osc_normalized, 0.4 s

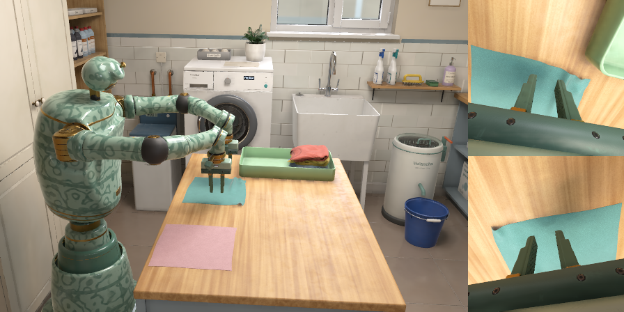R 573 -91 57, 1 0 -100, -100 1 -1, 30. L 590 121 59, 1 -1 -100, 100 -3 1, 30. Base. Camera 703 -1603 778, -4 93 -36, 100 5 1

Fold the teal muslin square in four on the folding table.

[-0.048, 0.007, -0.021, 0.000, 0.000, 0.000, 0.46, -0.038, 0.006, -0.025, 0.000, 0.000, 0.000, 0.46, 0.000, 0.000, 0.000]
